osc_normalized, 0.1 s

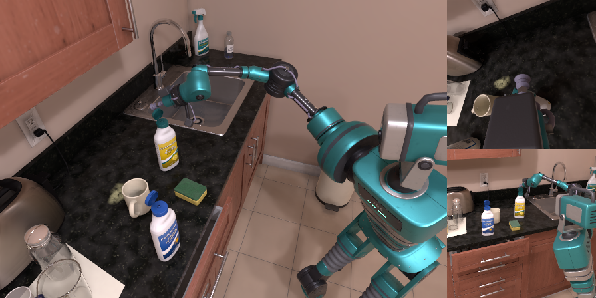R 528 -591 389, 73 -49 -47, -62 -77 -16, 40. Camera 666 239 927, -32 -67 -67, -90 43 0

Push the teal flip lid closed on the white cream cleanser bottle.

[-0.007, 0.023, -0.007, 0.000, 0.000, 0.000, -1.00]
